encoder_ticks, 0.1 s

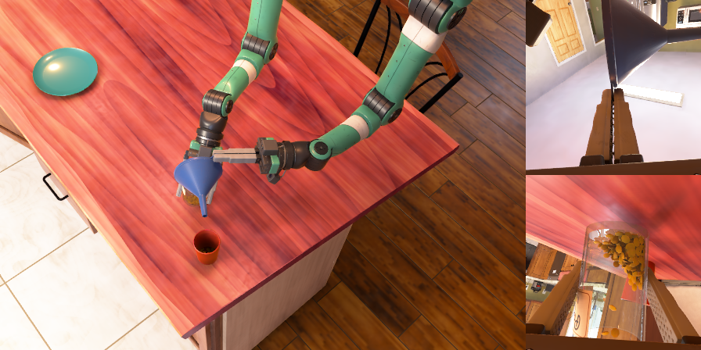R joints -1 2 98 11 -50 -24, 470 -153 65, 77 16 -62, -31 94 -14, 68. L joints -21 8 89 98 -32 -98, 436 -101 248, 59 -78 18, 79 61 8, 1. Torso joints 421. Base. Camera 1049 264 1355, -48 -19 -86, -47 88 6
2031,2076,3165,2169,1481,1778,68,1813,2137,3060,3168,1684,933,1,421,0,0,2048

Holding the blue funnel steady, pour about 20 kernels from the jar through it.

2031,2076,3166,2168,1480,1778,58,1795,2127,3067,3173,1685,831,0,421,0,0,2048
